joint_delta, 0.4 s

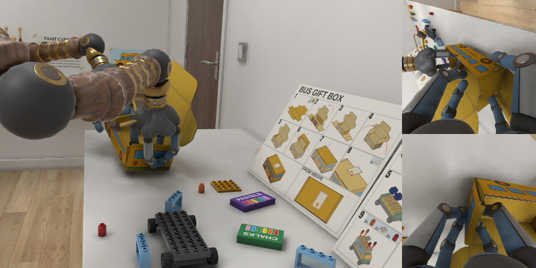R joints 62 54 -94 109 59 -78 -2, 653 -191 41, 18 29 -94, 65 68 33, 8, tips 0 -13 177, 15 4 173, 1 14 174, -11 -5 174. L joints 54 57 -93 112 81 -58 4, 622 -6 141, 9 -72 -69, -66 48 -58, 80, tips 0 82 179, 19 0 179, 0 -17 180, -91 0 179. Torso joints 322. Base. Camera 191 -1131 371, 53 82 -23, 84 -53 6

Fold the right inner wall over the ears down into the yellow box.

R501500500500501501498492t500519487i489486493m494481487r522509484 L500500500500501500499492t500500500i491500499m500508499r500500500 B500500500
